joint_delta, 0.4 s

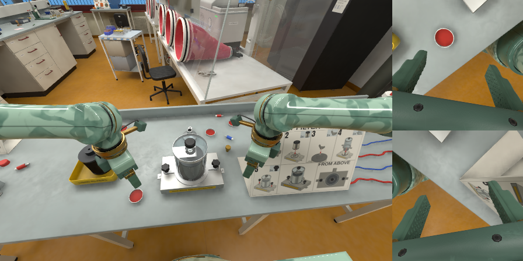R joints 91 53 -95 128 116 -103 52, 359 -205 210, 0 0 -100, 82 -57 0, 80. L joints 103 45 -108 127 115 -92 54, 358 170 212, 0 0 -100, -81 -58 0, 80. Torso joints 400. Base. Camera 126 -8 618, 69 -7 -72, -9 -100 0

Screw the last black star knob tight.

done
